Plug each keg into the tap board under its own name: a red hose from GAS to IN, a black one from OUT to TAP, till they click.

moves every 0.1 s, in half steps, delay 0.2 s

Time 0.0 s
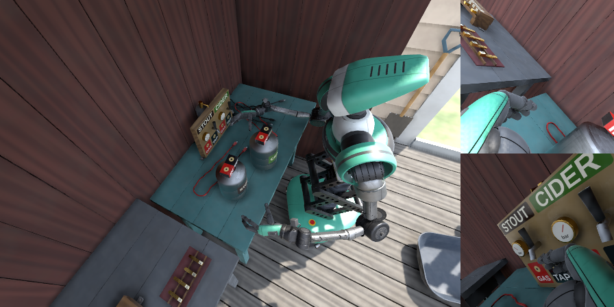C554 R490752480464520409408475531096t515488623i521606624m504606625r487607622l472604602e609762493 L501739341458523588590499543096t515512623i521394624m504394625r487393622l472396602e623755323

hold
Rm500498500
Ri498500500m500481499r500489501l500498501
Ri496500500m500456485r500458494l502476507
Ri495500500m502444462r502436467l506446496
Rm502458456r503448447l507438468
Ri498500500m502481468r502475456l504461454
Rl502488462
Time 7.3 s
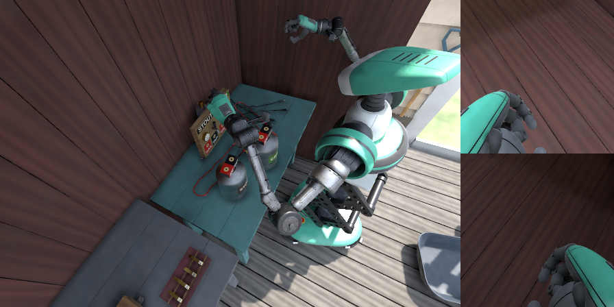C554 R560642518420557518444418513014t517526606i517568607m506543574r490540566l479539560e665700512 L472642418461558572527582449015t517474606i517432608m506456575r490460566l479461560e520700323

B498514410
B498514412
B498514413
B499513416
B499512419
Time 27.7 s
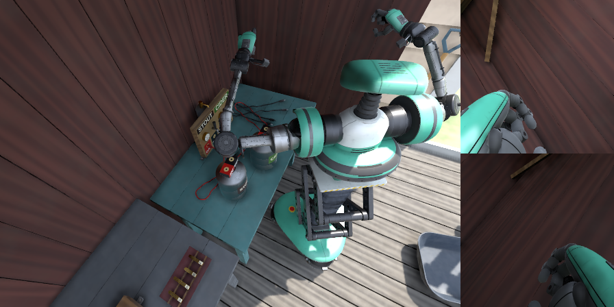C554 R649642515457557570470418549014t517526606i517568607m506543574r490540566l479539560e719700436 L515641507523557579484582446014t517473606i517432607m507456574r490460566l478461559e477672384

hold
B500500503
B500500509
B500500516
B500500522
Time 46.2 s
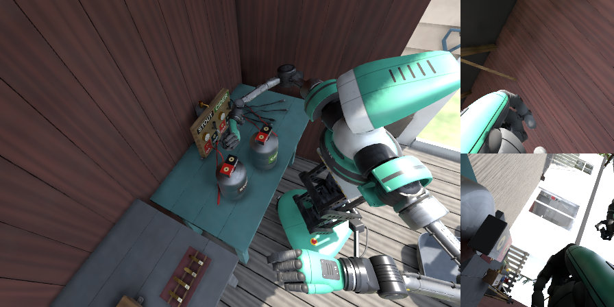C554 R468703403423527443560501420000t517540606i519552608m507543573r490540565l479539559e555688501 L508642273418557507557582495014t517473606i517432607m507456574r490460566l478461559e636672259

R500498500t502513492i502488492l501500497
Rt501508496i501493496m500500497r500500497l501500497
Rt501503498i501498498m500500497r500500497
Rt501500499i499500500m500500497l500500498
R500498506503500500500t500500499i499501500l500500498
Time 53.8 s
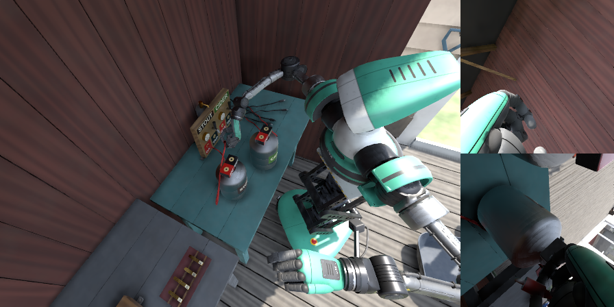C554 R468713416418535455556543429002t518534605i518558608m507545562r490543556l478542550e558680504 L508641273418557507557582494014t517473606i517432607m507456574r490460566l478461559e636672259

R505430396445498484500e461566469
R504444390454500487500e453570460
R504470403471500494500e456554459
R501494425489500498500t502521487
R500502457
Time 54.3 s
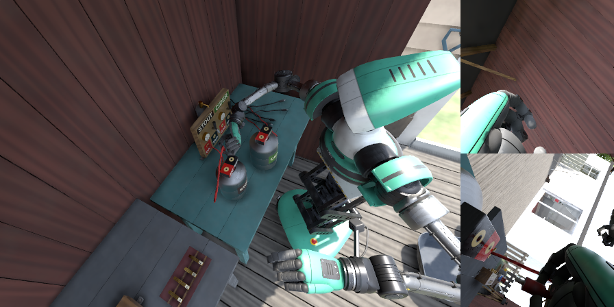C554 R469698390422523442560504420002t518534605i518558608m507545562r490543556l478542550e549695496 L508642273418557507557582495014t517473606i517432607m507456574r490460566l478461559e636672259

hold
hold
hold
hold
R500500500
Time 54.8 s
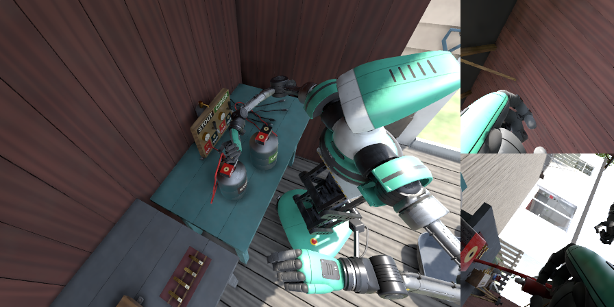C554 R469698384422522442560503420002t517534606i518558608m507545562r490543556l478542550e546697493 L508641273418557507557582494014t517473606i517432607m507456574r490460566l478461559e636672259

hold
R500518500497500500500
R500548503493500496500
R499568504491500495500
R499564504493500496500
R499542502494500498500
R500520500
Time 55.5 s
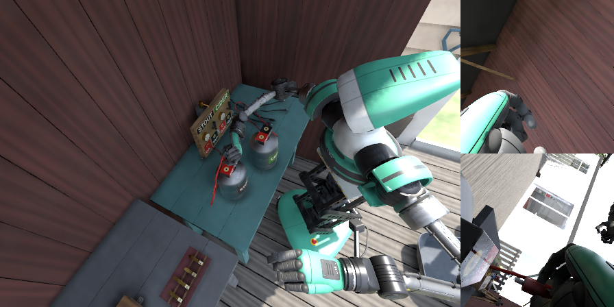C554 R469707385422521441560498420002t517534606i518558608m507545562r490543556l478542550e549704492 L508641273418557507557582494014t517473606i517432607m507456574r490460566l478461559e636672259

hold
hold
hold
R500504500497500500500
R500510500e501506498
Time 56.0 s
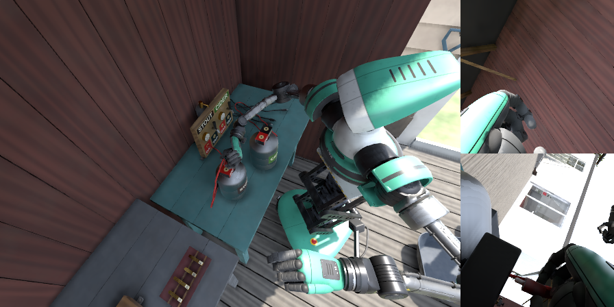C554 R469712385422521441560496420002t517534606i518558608m507545562r490543556l478542550e549706492 L508641273418557507557582495014t517473606i517432607m507456574r490460566l478461559e636672259

R500514500497500500500e501506498
R500514500
R501516498
R501514498
R500514500
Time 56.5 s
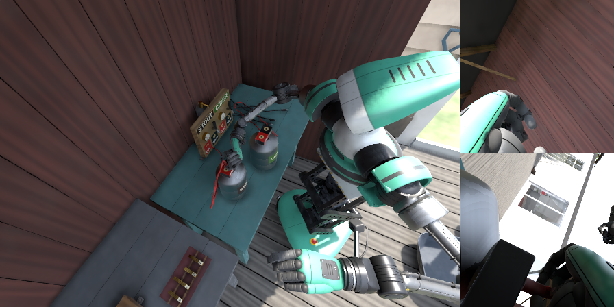C554 R469714385422520440560495420002t516534605i518558608m507545562r490543556l478542550e550707491 L508641273418557507557582494014t517473606i517432607m507456574r490460566l478461559e636672259

hold
hold
hold
hold
R497518503
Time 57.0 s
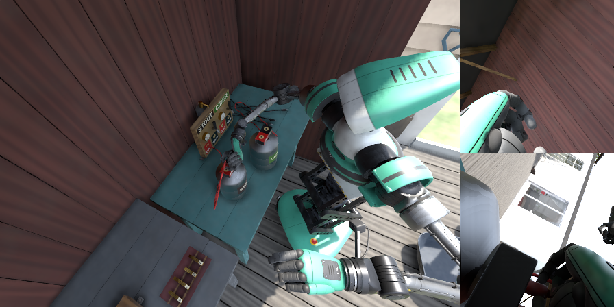C554 R469715385422520440560495420002t515535605i518558608m507545562r490543556l478542550e550708491 L508641273418557507557582495014t517473606i517432607m507456574r490460566l478461559e636672259

R496522502
R496522502t506520489i506476481
Rt506521487i505476483
hold
R495520506
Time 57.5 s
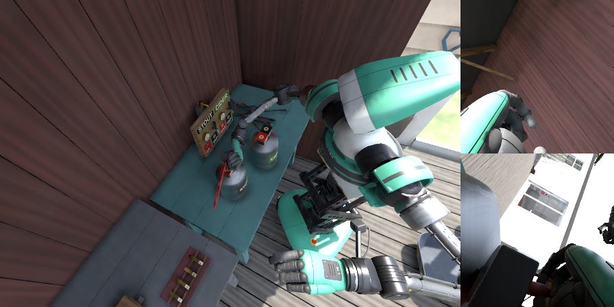C554 R469715384422519440560495420002t514535605i518558608m507545562r490543556l478542550e550708491 L509641273418557507556582495014t517473606i517432607m507456574r490460566l478461559e636672259

hold
R495520506
hold
hold
R493510505
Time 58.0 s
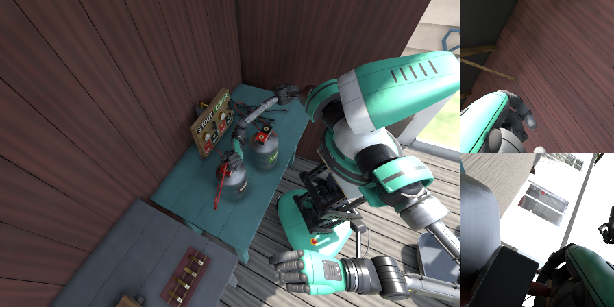C554 R470715384422519440560495420001t513536604i519559608m507545562r490543556l478542550e550708491 L509641273418557507556582495014t517473606i517432607m507456574r490460566l478461559e636672259

R493498505
R493488505
R497480503
R500480500
hold
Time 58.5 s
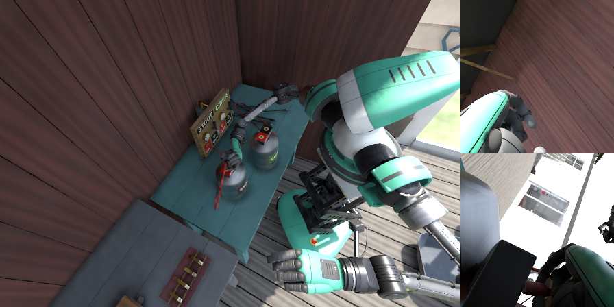C554 R468713385422520441560495420001t515535605i519559609m507545562r490543556l478542550e550707492 L507642274418557507557582494014t517473606i517432607m507456574r490460566l478461559e636672259

hold
hold
hold
hold
R500502500490500494500
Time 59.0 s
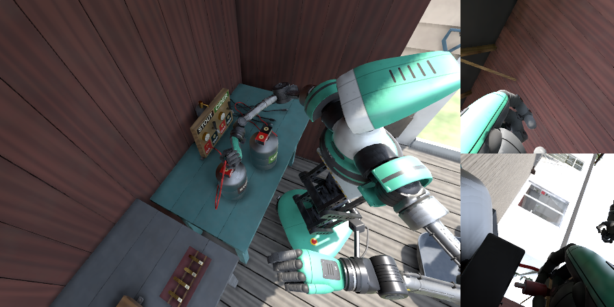C554 R469712385422520440560495420001t515535605i519559609m507545562r490543556l478542550e550707491 L508641273418557507557582494014t517473606i517432607m507456574r490460566l478461559e636672259

R501506498482500490500
R501510498478500486500
R500508500479500487500
R500510500487500491500
R501512498e510522488
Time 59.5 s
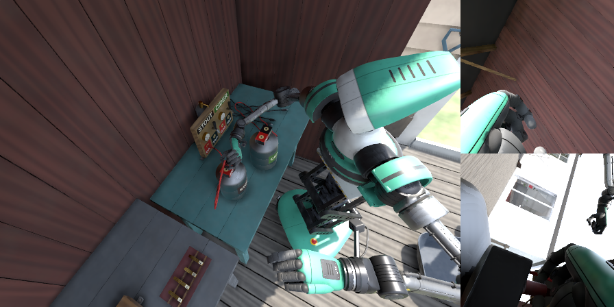C554 R469713385424518438559479422001t515535605i519559609m507545562r490543556l478542550e552713489 L508641273418557507557582495014t517473606i517432607m507456574r490460566l478461559e636672259

R501516498
R500516500
hold
hold
hold
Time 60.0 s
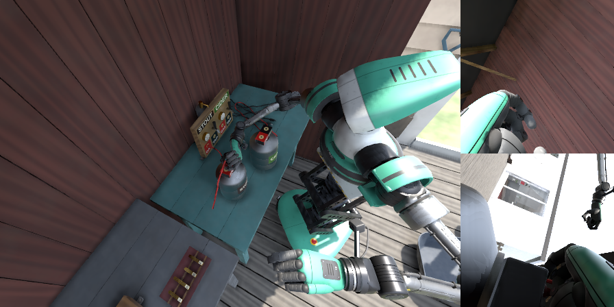C554 R469715384424518437559477422001t514536605i519559609m507545562r490543556l478542550e554717487 L508641273418557507557582495014t517473606i517432607m507456574r490460566l478461559e636672259

hold
hold
hold
R499512502
R497516503
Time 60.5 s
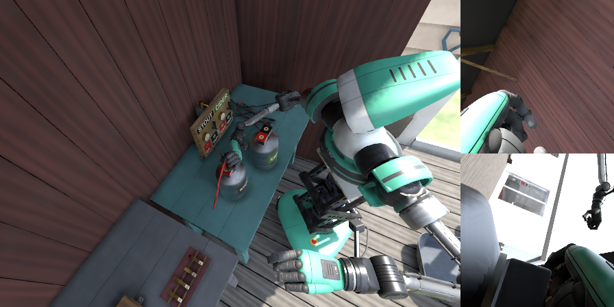C554 R469716384424518437558477422001t514535605i519559609m507545562r490543556l478542550e554717487 L508641273418557507557582495014t517473606i517432607m507456574r490460566l478461559e636672259

R497516503
hold
hold
hold
R496518505t506520487i505475481
R496524505
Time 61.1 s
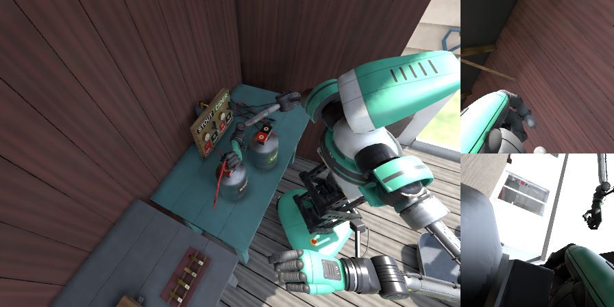C554 R469716384424518437559476422001t513536605i519559609m507545562r490543556l478542550e554717486 L508641273418557507556582495014t517473606i517432607m507456574r490460566l478461559e636672259

R493530505
R492532506
hold
R495524506
hold
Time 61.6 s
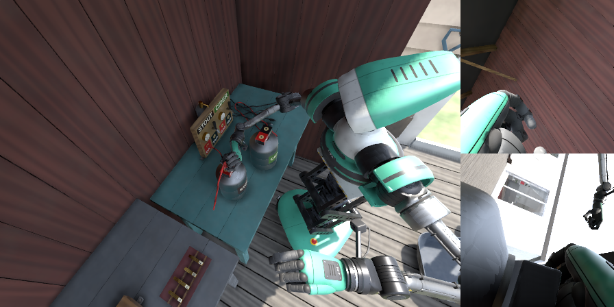C554 R468718385424517437559476423001t512537604i518560609m507545562r490543556l478542550e554719485 L509641273418557507556582495014t517473606i517432607m507456574r490460566l478461559e636672259

R498522506
hold
hold
hold
hold
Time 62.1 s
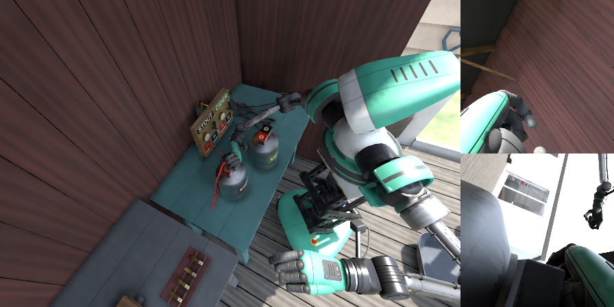C554 R468718385424518437558476422000t512537603i518560609m507545562r490543556l478542550e554719485 L509641273418557507556582495014t517473606i517432607m507456574r490460566l478461559e636672259

R497514503
R497506500
R497498497
R497494497
R498494496
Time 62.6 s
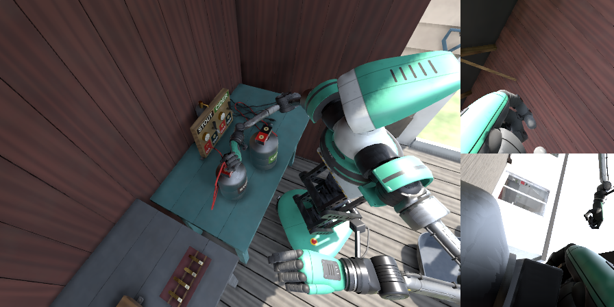C554 R468718384424518437558476422000t513537604i518559609m507545562r490543556l478542550e554718486 L508641273418557507557582494014t517473606i517432607m507456574r490460566l478461559e636672259

R497494497
hold
hold
R501500498500500500500
hold
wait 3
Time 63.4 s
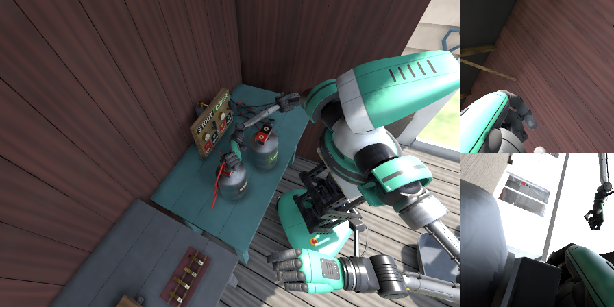C554 R468718384424518437559477422001t514537603i519559609m507545562r490543556l478542550e554718486 L508641274418557507557582494014t517473606i517432607m507456574r490460566l478461559e636672259

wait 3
R500500500t504514493i503481488
Rt501504498i501493497
Rt500499500i500499500
Rt500499500i500501500
Rt500498499i500501499
Rt500497500i500501499
Rt501494502i499505499m500499502r500499502l500499501
Rt503493503i499505499m500499506r500498504l500499503
Rt503496502i499503499m500500507r500497505l501498506
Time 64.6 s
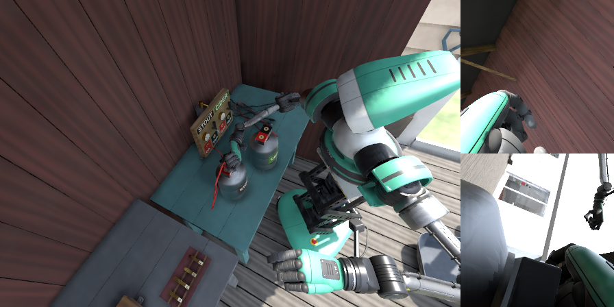C554 R468718384424518437559477422007t514532604i519563609m507545563r490543556l478542551e554718485 L508641273418557507557582495014t517473606i517432607m507456574r490460566l478461559e636672259

Rt502499501m500500506r500499506l500499504
R505496504t501501500i499499500m500500506
R520488514i500499500r500500504l500500502
R539480531t500496500i499503500
R567470554t499490500i499509499e569484546
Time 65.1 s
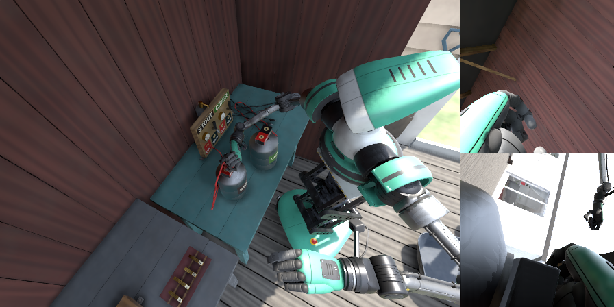C554 R469717385424519437559477422011t517529606i517566608m507544573r490541563l478540556e555717487 L508642273418557507557582495014t517473606i517432607m507456574r490460566l478461559e636672259

R586464569m500500501r500500502l500500502e599492545
R592462571i499506500
R579456568500500497500l501500501
R544424556502504489500l501499501
R512390544501506477500t501503500i501497500e506428539
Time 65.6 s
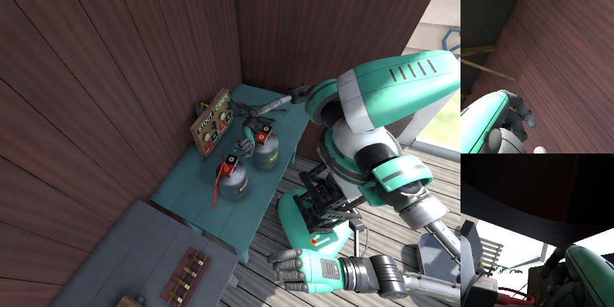C554 R489708401424519438558476422026t516519606i516575608m507544574r490540566l478540559e577713498 L508641274418557507557582494014t517473606i517432607m507456574r490460566l478461559e636672259

R489374535502510470500t501504500i501495500
R478380531502512464500t501504500
R474384530498518462500i500495500
R472390529496522462500
R472394529492526464500t500502500
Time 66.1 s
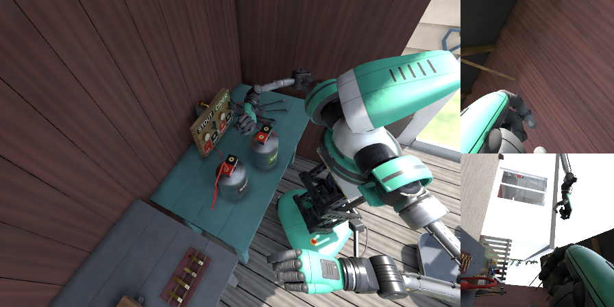C554 R487681411427540445543464417019t517523606i517570608m507544574r490540566l479539559e573694506 L508641273418557507557582495014t517473606i517432607m507456574r490460566l478461559e636672259

R470400532489528464500t500503500
R467406532484532463500t500501499i501497499r500500499
R464412533479534463500t500505498i501493497m500500497r500500497l500501498
R463418534473538464500t500499500i500499500m499500500r500500499l500501500
R463426537466540466500t500500501i499503501r500500501l500500501
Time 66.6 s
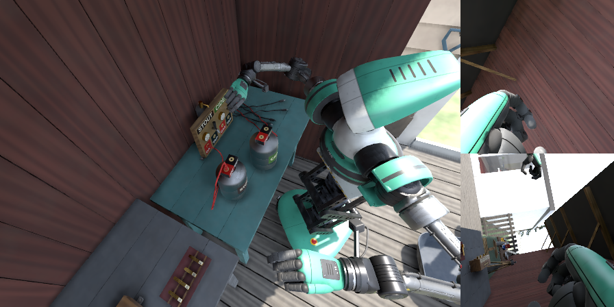C554 R479657420431559458507447415014t517526605i518565607m507544574r490540566l479539559e566679507 L508641273418557507557582495014t517473606i517432607m507456574r490460566l478461559e636672259

R463438537459540468500m500500502
R463450537455540472500
R466462534451538477500
R470474532450534481500
R475486526456526486500
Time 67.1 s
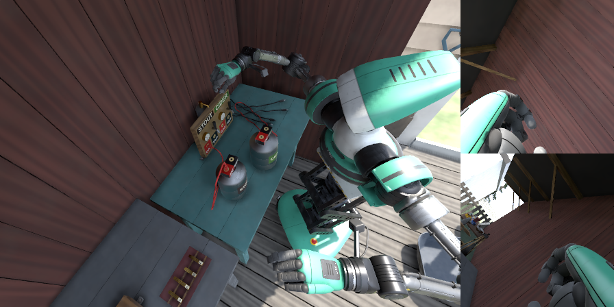C554 R470642429434563459464426443015t517526606i517568608m506544574r490540566l479539560e564675506 L508641273418557507557582495014t517473606i517432607m507456574r490460566l478461559e636672259

R483496520467518493500
R491500511
hold
hold
hold
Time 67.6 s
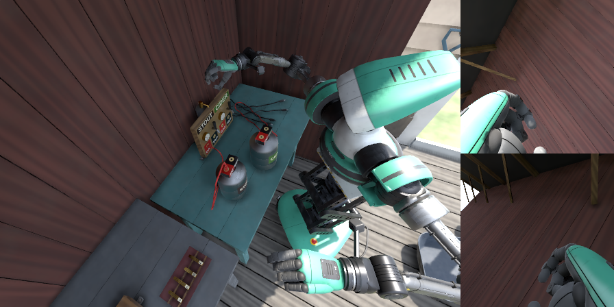C554 R466640433432557454453418467015t517526606i517568608m506544574r490540566l479539560e566678507 L508641273418557507557582494014t517473606i517432607m507456574r490460566l478461559e636672259

B498498500
B494494502
B487488504
B480481506
B474475507
R507498511497500500500 B470470508
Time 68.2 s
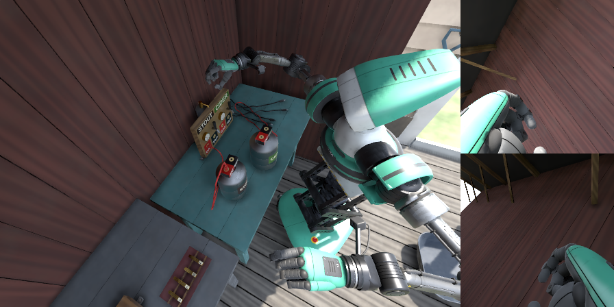C554 R468641436433558454453418466015t517526606i517568608m506544574r490540566l479539560e568678511 L511642277418557507557582495014t517473606i517432607m507456574r490460566l478461559e640672265

B466467510
R499500502 B464465510
B463464511
B464465510
B465466510
